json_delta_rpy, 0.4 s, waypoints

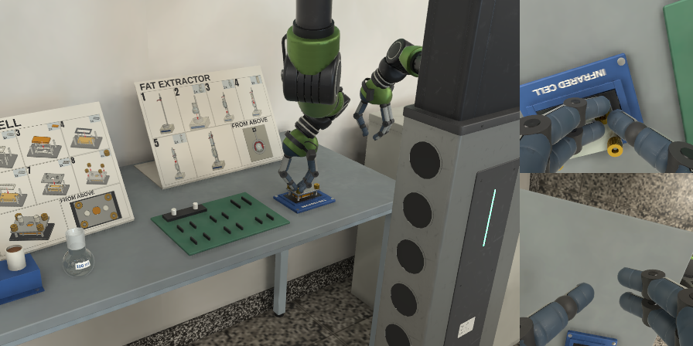R 388 -290 142, 0 0 -100, -95 -32 0, 20, tips 0 -19 146, 12 18 146, -12 18 146. L 363 -12 55, 0 0 -100, 39 92 0, 0, tips 0 9 144, 12 -6 145, -12 -8 146. Base. Camera -678 854 681, 75 -53 -40, -57 -82 2

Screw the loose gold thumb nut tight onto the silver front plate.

{"right": {"position": {"x": 0.2, "y": 0.2, "z": 0.0}, "rotation": {"roll": -0.1, "pitch": 0.0, "yaw": 0.0}, "thumb": {"thumb_x": 0.0, "thumb_y": -0.1, "thumb_z": 0.0}, "index": {"index_x": 0.0, "index_y": 0.7, "index_z": 0.5}, "middle": {"middle_x": 0.0, "middle_y": 0.1, "middle_z": 0.0}}, "left": {"position": {"x": 1.4, "y": -2.6, "z": -1.5}, "rotation": {"roll": 0.0, "pitch": 0.1, "yaw": -61.1}, "thumb": {"thumb_x": 0.0, "thumb_y": -5.1, "thumb_z": -1.8}, "index": {"index_x": 0.0, "index_y": 2.4, "index_z": -1.3}, "middle": {"middle_x": 0.0, "middle_y": 3.2, "middle_z": -1.2}}}
